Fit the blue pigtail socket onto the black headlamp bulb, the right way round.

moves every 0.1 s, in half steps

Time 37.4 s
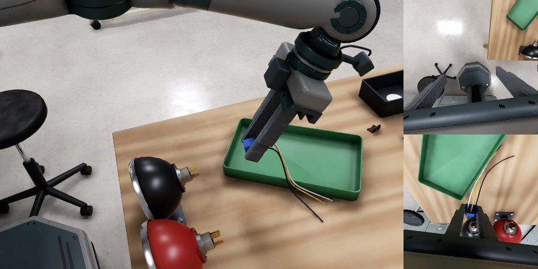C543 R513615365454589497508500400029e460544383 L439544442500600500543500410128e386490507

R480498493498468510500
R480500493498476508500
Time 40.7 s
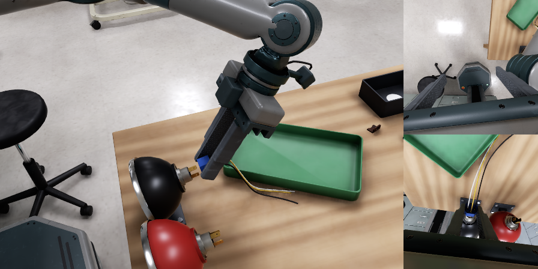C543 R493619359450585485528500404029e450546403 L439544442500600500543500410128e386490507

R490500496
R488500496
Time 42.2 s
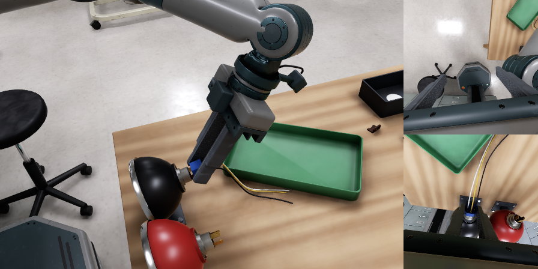C543 R490620357450586485528500404029e448546406 L439544442500600500543500410128e385490507

R466508491498500508500
R466508491
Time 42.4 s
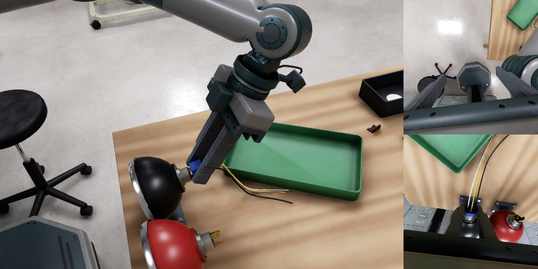C543 R489620357450585485529500404029e448546406 L439544442500600500543500410128e385490507

R466508491
R472508493498502506500
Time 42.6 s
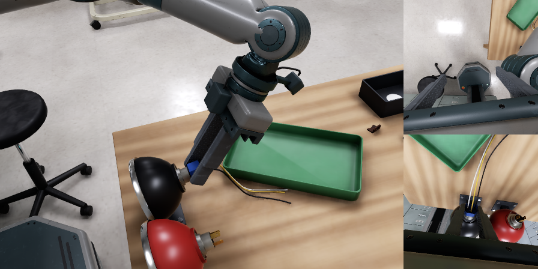C543 R489620357450585485529500404029e447546406 L439544442500600500543500410128e385490507

R474506493
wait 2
R480504495498502504500
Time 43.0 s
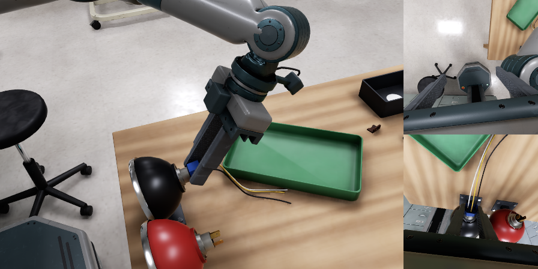C543 R488620357450585485529500404029e447546406 L439544442500600500543500410128e385490507

R488502496500502502500
R494500498
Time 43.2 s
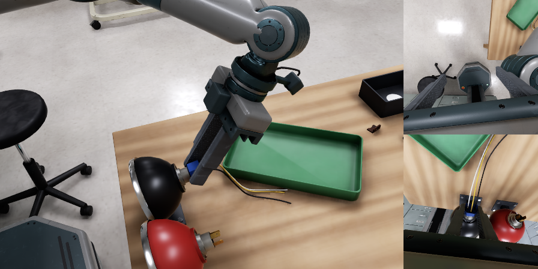C543 R488620357450585485529500404029e447546406 L439544442500600500543500410128e385490507

R500498500500502500500
R504496500
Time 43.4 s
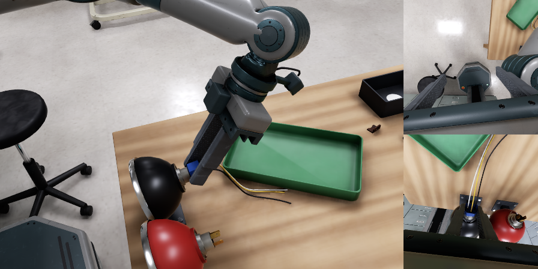C543 R488620357450585485528500404029e448546406 L438544442500600500543500410128e385490507

R504496502500500498500
hold
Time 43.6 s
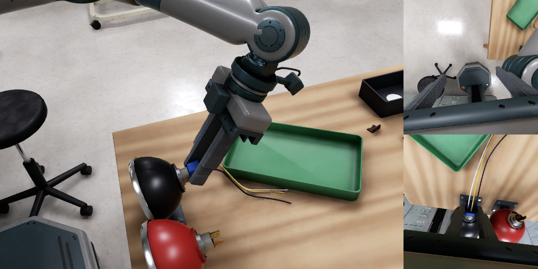C543 R488620357450585485528500404029e448547405 L438543442500600500543500410128e385490507

L500500500
R506496502
hold
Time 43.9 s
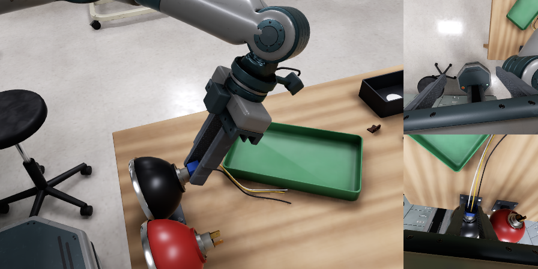C543 R488620357450585485528500404029e448547405 L438544442500600500543500410128e386490507

hold
hold
R502496500500500498516
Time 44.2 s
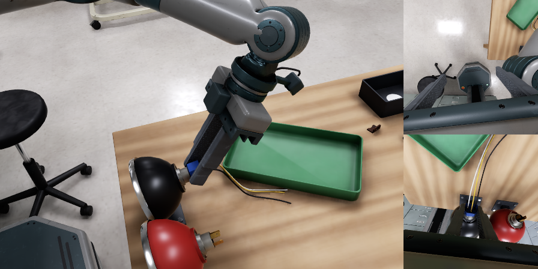C543 R488620357450585485528500404029e448547405 L438544442500600500543500410128e386491507

R500498500500500498535
R498496500
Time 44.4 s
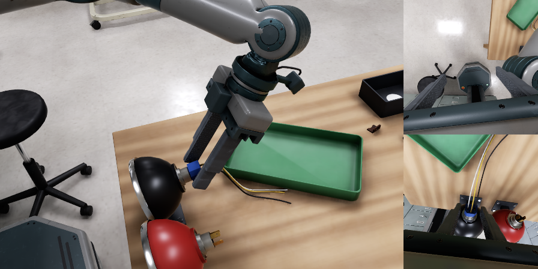C543 R489620357450585485528500404064e448546405 L439544442500600500543500410128e386491507

R496494498
R502480500
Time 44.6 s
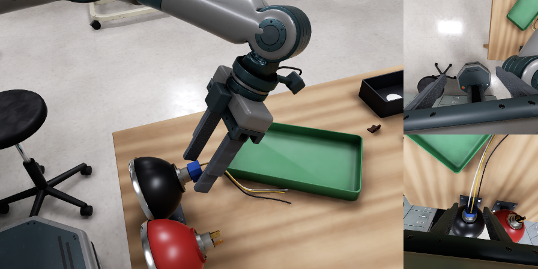C543 R489620357450585485528500404064e448546406 L439544442500600500543500410128e386490507

R512466504
R522444507e517456477 L496498500e504506500
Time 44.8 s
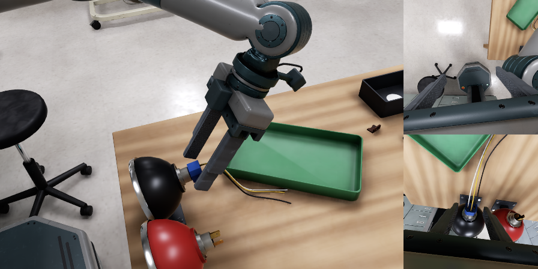C543 R490618357450586485528500404064e448545406 L438544442500600500543500410128e386490507

R530426511e521436469 Le502504500
R536404511e521412463
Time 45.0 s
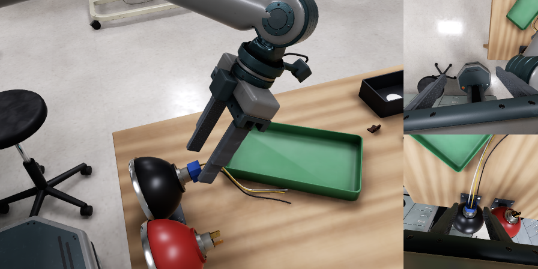C543 R492613358450585485528500404064e449541404 L439544442500600500543500410128e386490507

R538392511e524410455
R536390511e520412453
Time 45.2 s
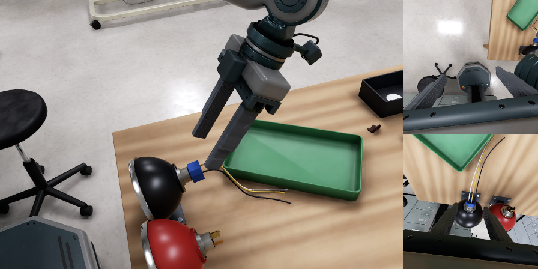C543 R495606359450585485528500404064e450534401 L439544442500600500543500410128e385490507

R530400509e518428455
R522420507e513446463
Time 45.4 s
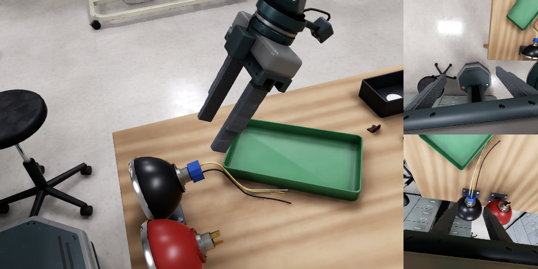C543 R498598360450585485528500404064e452527398 L439544442500600500543500410128e385490507

R514440503e511466472
R506462502e505486484
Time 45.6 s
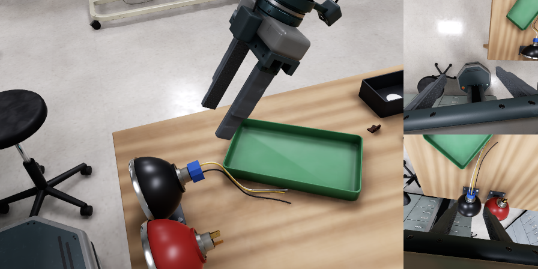C543 R500592360450586485528500404064e452523396 L439544442500600500543500410128e385490507

Re508498488
hold
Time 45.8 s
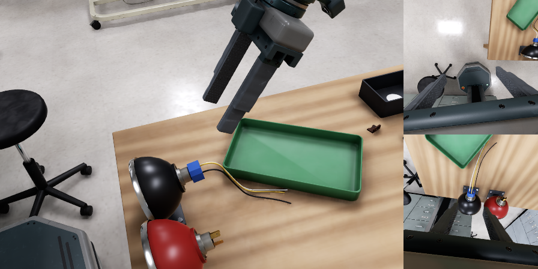C543 R500591360450586485528500404064e452522396 L439544442500600500543500410128e385490507

hold
hold
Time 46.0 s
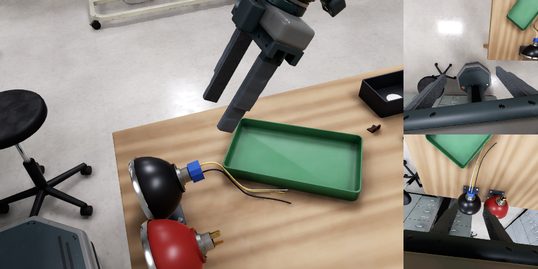C543 R500590360450585485528500404064e452522396 L439544442500600500543500410128e385490507

hold
hold
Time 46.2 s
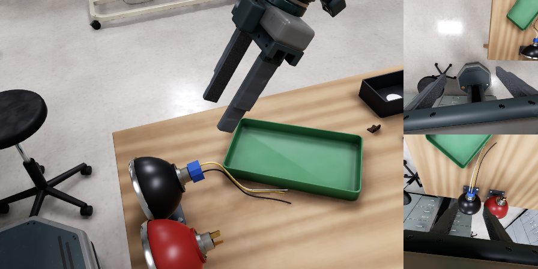C543 R500590360450585485528500404064e452522396 L439544442500600500543500410128e385490507

hold
hold
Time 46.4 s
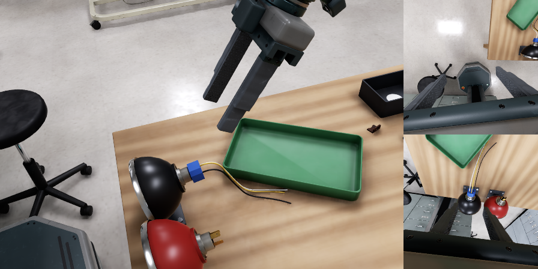C543 R500590360450585485528500404064e452522396 L439544442500600500543500410128e385490507

hold
hold
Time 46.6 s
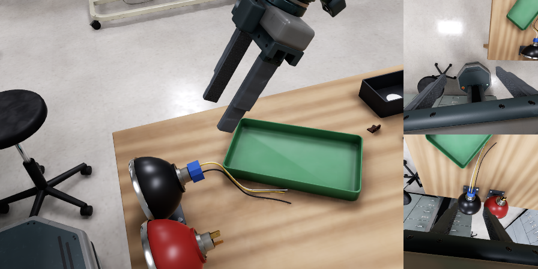C543 R500590360450585485528500404064e452522396 L439544442500600500543500410128e385490507

done
